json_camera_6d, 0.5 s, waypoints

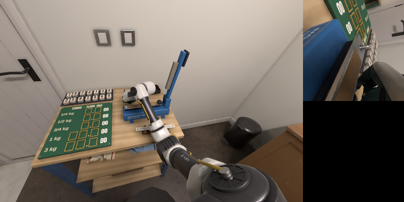R -150 4 764, -13 25 96, -99 5 -15, 12, tips 15 27 124, 16 64 125, 6 44 66, -10 40 58, -21 41 53. Base. Head -35 37. Camera 555, 5 -74 -67
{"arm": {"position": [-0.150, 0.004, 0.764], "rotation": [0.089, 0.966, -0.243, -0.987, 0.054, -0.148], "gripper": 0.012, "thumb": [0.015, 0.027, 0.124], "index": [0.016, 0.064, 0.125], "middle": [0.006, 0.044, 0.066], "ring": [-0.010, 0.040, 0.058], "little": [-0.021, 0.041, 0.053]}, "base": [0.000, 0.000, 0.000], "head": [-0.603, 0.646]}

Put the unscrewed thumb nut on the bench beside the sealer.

{"arm": {"position": [-0.154, -0.005, 0.758], "rotation": [-0.101, 0.887, -0.451, -0.983, -0.158, -0.090], "gripper": 0.000, "thumb": [0.016, 0.041, 0.120], "index": [0.018, 0.052, 0.122], "middle": [0.006, 0.044, 0.063], "ring": [-0.010, 0.041, 0.056], "little": [-0.021, 0.041, 0.051]}, "base": [0.000, 0.000, 0.000], "head": [-0.603, 0.646]}
